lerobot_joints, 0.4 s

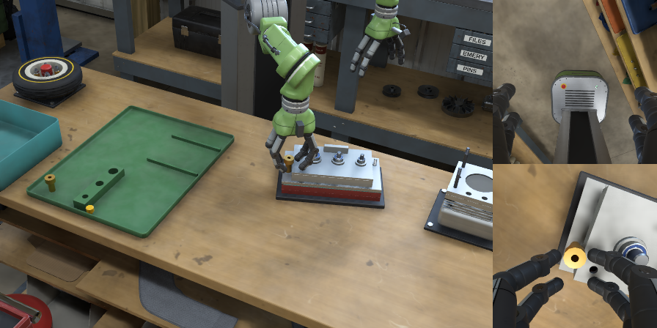R joints 22 31 16 52 137 123 45, 587 -401 89, 0 0 -100, 34 94 0, 28, tips 18 -22 147, 18 22 147, -18 22 146, -18 -22 147. L joints -26 -36 77 68 125 141 -118, 385 46 135, 0 0 -100, 0 -100 0, 126, tips 18 74 147, 18 -74 147, -18 -74 147, -18 74 147. Torso joints 791. Base. Camera 1544 -1163 984, -67 45 -60, 54 84 2
{"right_j1.pos": 21.7, "right_j2.pos": 31.3, "right_j3.pos": 16.2, "right_j4.pos": 52.2, "right_j5.pos": 137.0, "right_j6.pos": 123.4, "right_j7.pos": 45.4, "right_grip.pos": 22, "right_thumb_x.pos": 18.4, "right_thumb_y.pos": -22.1, "right_thumb_z.pos": 146.7, "right_index_x.pos": 18.4, "right_index_y.pos": 22.0, "right_index_z.pos": 146.6, "right_middle_x.pos": -18.4, "right_middle_y.pos": 22.4, "right_middle_z.pos": 146.5, "right_ring_x.pos": -18.4, "right_ring_y.pos": -21.8, "right_ring_z.pos": 146.8, "left_j1.pos": -26.4, "left_j2.pos": -36.1, "left_j3.pos": 77.4, "left_j4.pos": 68.3, "left_j5.pos": 125.2, "left_j6.pos": 141.2, "left_j7.pos": -118.4, "left_grip.pos": 100, "left_thumb_x.pos": 18.4, "left_thumb_y.pos": 74.0, "left_thumb_z.pos": 146.6, "left_index_x.pos": 18.4, "left_index_y.pos": -74.1, "left_index_z.pos": 146.5, "left_middle_x.pos": -18.4, "left_middle_y.pos": -74.1, "left_middle_z.pos": 146.5, "left_ring_x.pos": -18.4, "left_ring_y.pos": 74.1, "left_ring_z.pos": 146.5, "t1.pos": 790.8, "forward.pos": 0.0, "left.pos": 0.0, "turn_left.pos": 0.0}

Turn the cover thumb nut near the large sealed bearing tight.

{"right_j1.pos": 21.7, "right_j2.pos": 31.3, "right_j3.pos": 16.1, "right_j4.pos": 52.3, "right_j5.pos": 137.1, "right_j6.pos": 123.1, "right_j7.pos": 45.6, "right_grip.pos": 6, "right_thumb_x.pos": 18.4, "right_thumb_y.pos": -16.8, "right_thumb_z.pos": 146.3, "right_index_x.pos": 18.4, "right_index_y.pos": 17.3, "right_index_z.pos": 146.3, "right_middle_x.pos": -18.4, "right_middle_y.pos": 14.5, "right_middle_z.pos": 146.5, "right_ring_x.pos": -18.4, "right_ring_y.pos": -13.9, "right_ring_z.pos": 146.8, "left_j1.pos": -26.4, "left_j2.pos": -36.1, "left_j3.pos": 77.4, "left_j4.pos": 68.3, "left_j5.pos": 125.2, "left_j6.pos": 141.2, "left_j7.pos": -118.4, "left_grip.pos": 100, "left_thumb_x.pos": 18.4, "left_thumb_y.pos": 74.0, "left_thumb_z.pos": 146.6, "left_index_x.pos": 18.4, "left_index_y.pos": -74.1, "left_index_z.pos": 146.5, "left_middle_x.pos": -18.4, "left_middle_y.pos": -74.1, "left_middle_z.pos": 146.5, "left_ring_x.pos": -18.4, "left_ring_y.pos": 74.1, "left_ring_z.pos": 146.5, "t1.pos": 790.8, "forward.pos": 0.1, "left.pos": 0.0, "turn_left.pos": 0.0}
